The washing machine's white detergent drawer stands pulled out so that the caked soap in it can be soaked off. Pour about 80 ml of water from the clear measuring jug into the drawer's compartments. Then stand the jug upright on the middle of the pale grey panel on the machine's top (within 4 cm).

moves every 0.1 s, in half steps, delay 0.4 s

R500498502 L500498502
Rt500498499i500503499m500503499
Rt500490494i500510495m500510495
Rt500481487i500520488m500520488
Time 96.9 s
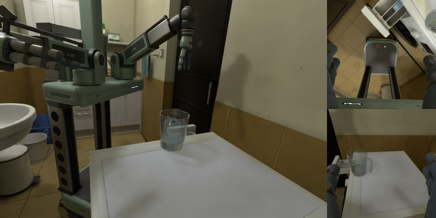C517 R442506348595519523525489404126t500425646i512574647m488574647e387497359 L527508465500600500463500407126t500575645i512426647m488426647e510458480

Rt500476482i500524484m500524484 L502500500
Rt500481485i500520486m500520486
Rt500490491
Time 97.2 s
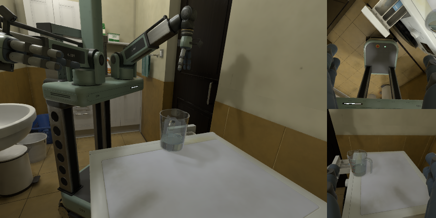C517 R442506348596519523525489404126t500424645i512575646m488575646e387497359 L527508465500600500463500407126t500575645i512426647m488426647e510458480

Rt500496496
hold
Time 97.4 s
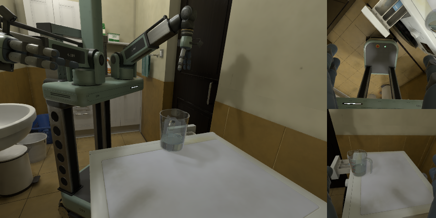C517 R442506348596519523525489404126t500412638i512586640m488586640e387497359 L527508465500600500463500407126t500575645i512426647m488426647e510458480

Rt500501501i500499501m500499501
R511502505498498502500t500512510i500487508m500487508 L503496506
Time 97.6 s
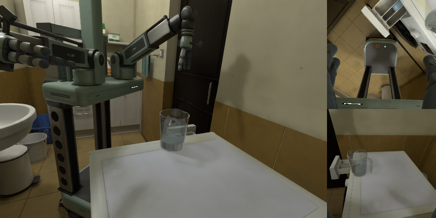C517 R442506348596519523525489404126t500399627i512600630m488600630e387497359 L527508465500600500463500407126t500575645i512426647m488426647e510458480

R523508512496492504500 L505492510498498498500
R542516520495486509500t500512510i500488507m500488507 L510486515496496496500
R559522528493480513500t500502501i500501499m500501499 L512480523495494494500
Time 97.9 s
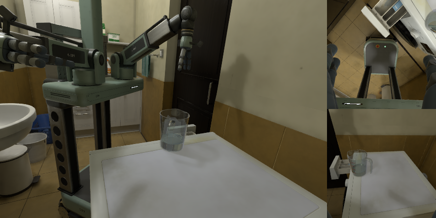C517 R442506348595519523525489404126t500398626i512602629m488602629e387497359 L527508465500600500463500407126t500575645i512426647m488426647e510458480

R578530538491476515500t500510506i500494503m500494503 L517472532493492493500
R593536545490470519500t500503502i500497502m500497502 L520466540493490489500
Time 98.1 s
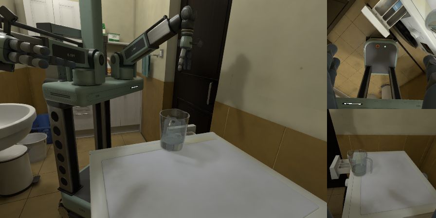C517 R443507349595520524527489404126t500406633i512593635m488593635e388497359 L527508466500600500463500407126t500575645i512426647m488426647e510457480

R606542552488468521500t500510506i500491505m500491505 L523460548491490487500
R610544553486464523500t500497499i500501500m500501500 L521456552490488485500
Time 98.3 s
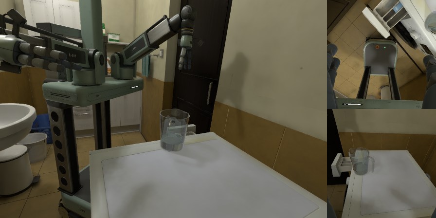C517 R448509351593523529532488406126t500411636i512589637m488589637e393497358 L528506467502600498465499406126t500575645i512426647m488426647e510456483

R612546555486464523500t500504502i500496502m500496502 L522452556488486485500
R612546555486464523500t500496498i500502500m500502500 L520452558488486485500
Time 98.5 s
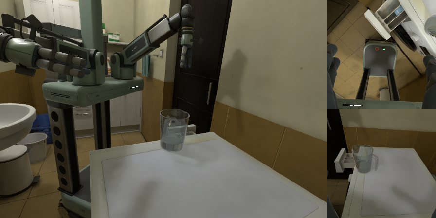C517 R455512355589529536541487410126t500415639i512587638m488587638e401497358 L530504470505600496467498406126t500575645i512426647m488426647e509454486

R614548555486464523500 L520452560490486485500
R612548555486464523500 L518454560490486483500
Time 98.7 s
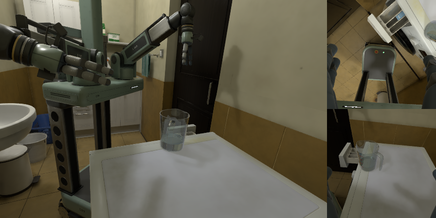C517 R463516359584535542549487414126t500417640i512585639m488585639e406496358 L531501474508599494469497405126t500575645i512426647m488426647e509453489

R608552556486462523500 L516456557492486483500
R602552556486464523500 L511460553492488485500
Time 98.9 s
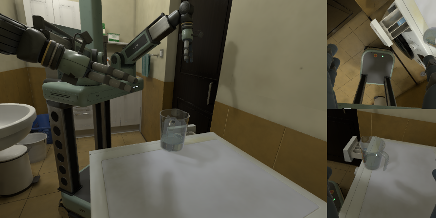C517 R475521365574544551562488422126t500417640i512584640m488584640e424496358 L534496480515598490474494404126t500575645i512426647m488426647e507449497

R590554555486466521500 L509462547493490487500
R575550551488470519500 L506468542495490488500
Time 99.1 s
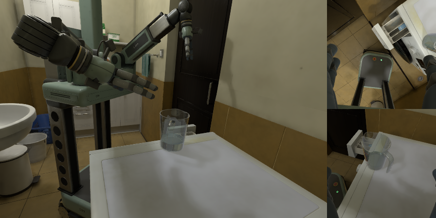C517 R484526370564551557571489430126t500414639i512586639m488586639e437496359 L536491485520597488478493403126t500575645i512426647m488426647e506446503

R557546543492476517500 L503476534495492490500
R542538534493480515500 L502482524
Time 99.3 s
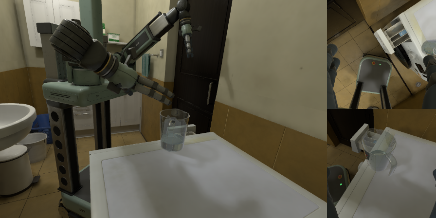C517 R493531375553558562579492439126t500413638i512586640m488586640e450497360 L537488490525596487482491402126t500575645i512426647m488426647e504444507

R526526521495488511500 L501488514498498496500
R513512511
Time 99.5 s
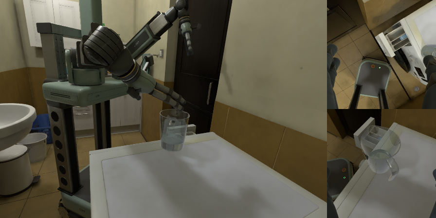C517 R500536380543564564585495448126t500413638i512586640m488586640e462498362 L537485493529594485484490402126t500575645i512426647m488426647e502443511

R502504504
R500500502500500500500
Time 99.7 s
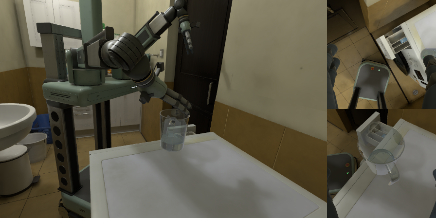C517 R504540383535567566589498454126t500413638i512586640m488586640e469500364 L538483496532594485486489402126t500575645i512426647m488426647e501442513

hold
hold
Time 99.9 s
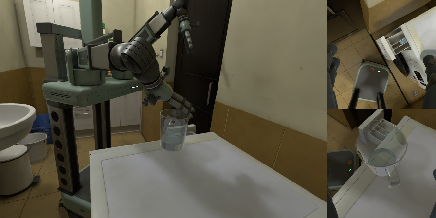C517 R506541384532568566590500456126t500413638i512586640m488586640e471501364 L538483496532593484486488402126t500575645i512426647m488426647e501442514

L500500502
hold
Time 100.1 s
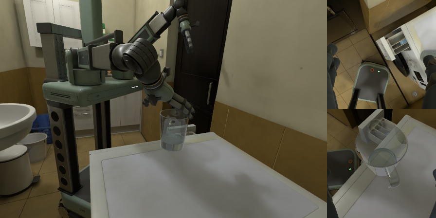C517 R506542384532568566590500456126t500413638i512586640m488586640e472501365 L538482497533593484486488402126t500575645i512426647m488426647e501441514

R500496500
L500498502
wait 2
R505510512
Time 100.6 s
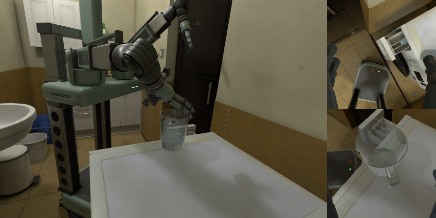C517 R506542384532568566590500456126t500413638i512586640m488586640e472501365 L538483497533593484486488402126t500575645i512426647m488426647e501442514

R510522523
R518536536
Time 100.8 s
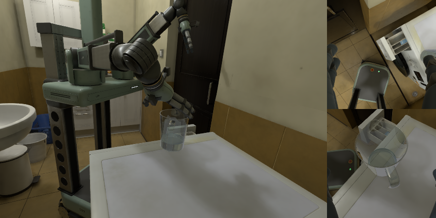C517 R506542384532568566590500456126t500413638i512586640m488586640e472501365 L538483497533593484486488402126t500575645i512426647m488426647e501442514

R522544544
R525552550
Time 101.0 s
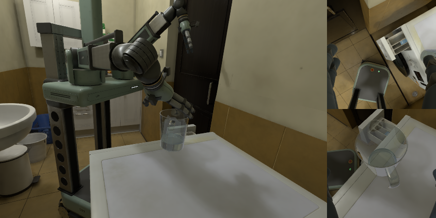C517 R506542384532568566590500456126t500413638i512586640m488586640e472501365 L538482497533593484486488402126t500575645i512426647m488426647e501442514

R525554554
R523550550
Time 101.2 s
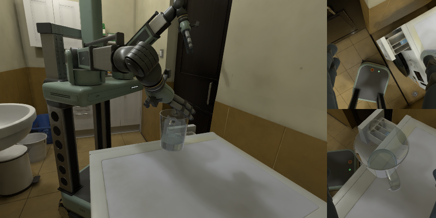C517 R507545388532568566590500456126t500413638i512586640m488586640e473503368 L538482497533593484486488402126t500575645i512426647m488426647e501442514

R520542542
R515532533
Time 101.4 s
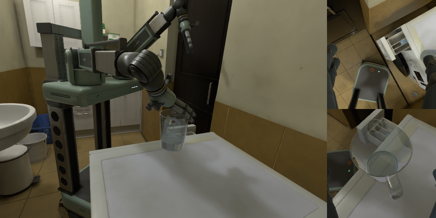C517 R509548391532568566590500456126t500413638i512586640m488586640e474505369 L538482497533593484486488402126t500575645i512426647m488426647e501442514

R512522523
R507512513
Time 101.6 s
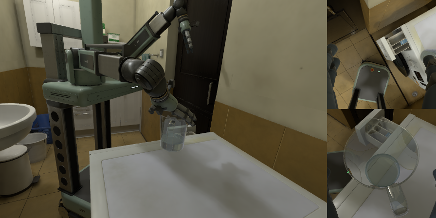C517 R511553395532568566590500456126t500413638i512586640m488586640e475509374 L538482497533593484486488402126t500575645i512426647m488426647e501442514

hold
R500500502
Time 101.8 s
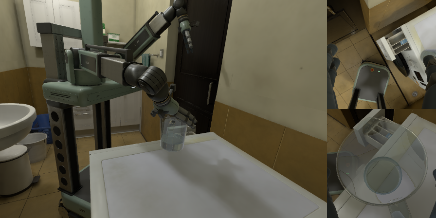C517 R513557399532568566590500456126t500413638i512586640m488586640e477513377 L538482497533593484486488402126t500575645i512426647m488426647e501442514

hold
hold
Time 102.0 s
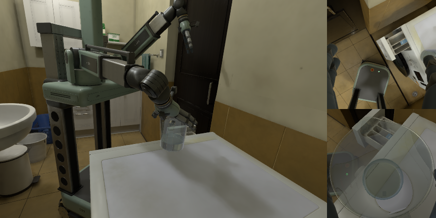C517 R514559401532568566590500456126t500413638i512586640m488586640e478515379 L538482497533593484486488402126t500575645i512426647m488426647e501442514

Rt500505504i500492505m500492505
hold
Rt500506504i500492504m500492504
Rt500500499i500492504m500492504
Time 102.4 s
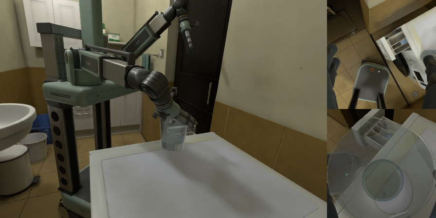C517 R514560401532568566590500456126t500413638i512586640m488586640e478516380 L538482497533593484486488402126t500575645i512426647m488426647e501442514

Ri500498501m500493503
hold
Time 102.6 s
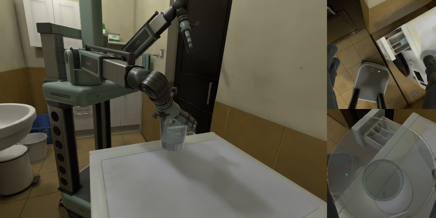C517 R514560401532568566590500456126t500415640i512583642m488583642e478516380 L538482497533593484486488402126t500575645i512426647m488426647e501442514

Rm500496501
Rm500494500
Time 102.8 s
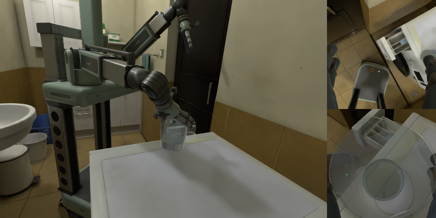C517 R514559401532568566590500456126t500418642i512578644m488578645e478515380 L538482497533593484486488402126t500575645i512426647m488426647e501442514

hold
Rm500496500
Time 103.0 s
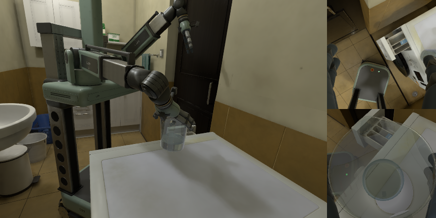C517 R514559401532568566590500456126t500417640i512578645m488574646e478515380 L538482497533593484486488402126t500575645i512426647m488426647e501442514

Rm500495500
Rm500495500
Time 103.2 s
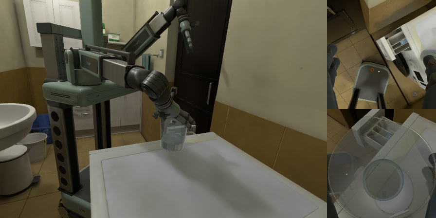C517 R514559401532568566590500456126t500416640i512578645m488571647e478515380 L538482497533593484486488402126t500575645i512426647m488426647e501442514

Rm500495500
Rt500510506i500496502m500498501
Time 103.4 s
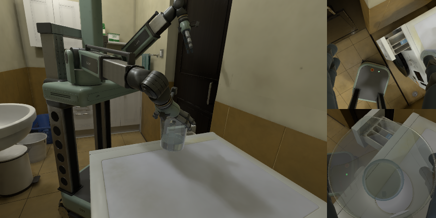C517 R514559401532568566590500456126t500416640i512578645m488568647e478515380 L538482497533593484486488402126t500575645i512426647m488426647e501442514

Rt500519509i500489504m500491502
Rt500527510i500482506m500484503
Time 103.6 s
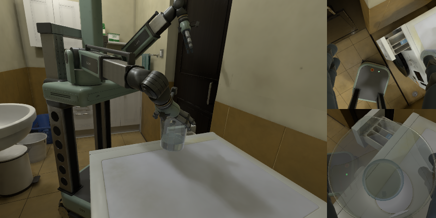C517 R514560401532568566590500456126t500416640i512578645m488565647e478515380 L538482497533593484486488402126t500575645i512426647m488426647e501442514

Rt500525507i500480506m500480503
Ri500479505m500475501
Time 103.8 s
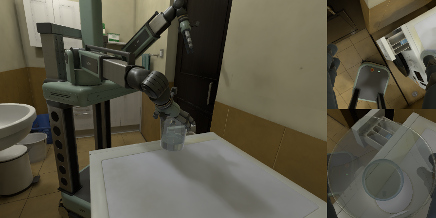C517 R514560401532568566590500456126t500418641i512577645m488564647e478516380 L538482497533593484486488402126t500575645i512426647m488426647e501442514

Rt500518504i500479506m500473501
Ri500480505
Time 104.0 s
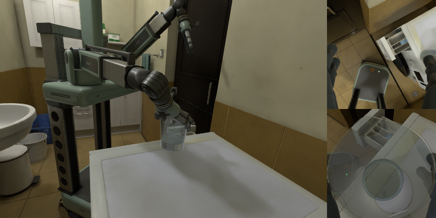C517 R514559401532568566590500456121t500429647i512572647m488563647e478515380 L538482497533593484486488402126t500575645i512426647m488426647e501441514

Ri500483505
hold
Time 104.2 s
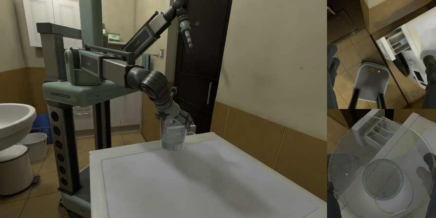C517 R514559401532568566590500456116t500434648i512571647m488562647e478515380 L538482497533593484486488402126t500575645i512426647m488426647e501442514

hold
hold
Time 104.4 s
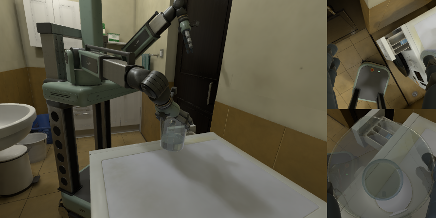C517 R514559401532568566590500456115t500433647i512568648m488561647e478515380 L538482497533593484486488402126t500575645i512426647m488426647e501442514

hold
hold
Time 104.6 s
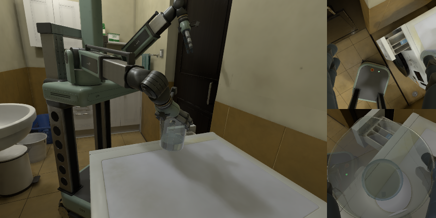C517 R514559401532568566590500456115t500433647i512568648m488561647e478515380 L538482497533593484486488402126t500575645i512426647m488426647e501442514

hold
hold
